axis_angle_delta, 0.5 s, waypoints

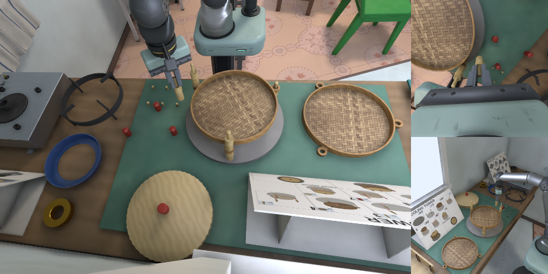R 542 -62 188, 0 0 -100, 52 -86 0, 9. Camera 954 124 668, -45 -15 -88, -11 99 -11

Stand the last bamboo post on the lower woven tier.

position: -2.7 13.7 4.7; rotation: 0.43 0.80 0.42 0.2; gripper: 0.0
